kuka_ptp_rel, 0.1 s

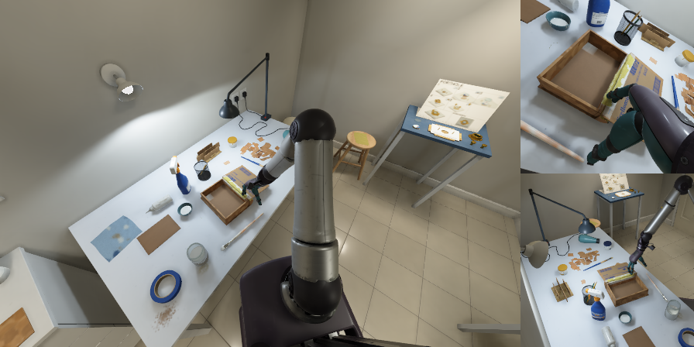R joints 11 49 12 104 -128 -20 96, 510 78 85, -27 6 -96, 79 58 -19, 96, tips 15 -13 123, 24 105 124, 7 105 125, -10 40 66, -21 39 59. Torso joints 727. Base. Camera 18 137 850, 64 -14 -76, -21 -98 0

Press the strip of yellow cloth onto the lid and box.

PTP_REL {A1 -0.04, A2 -0.24, A3 -0.10, A4 0.12, A5 -0.03, A6 -0.14, A7 0.10}
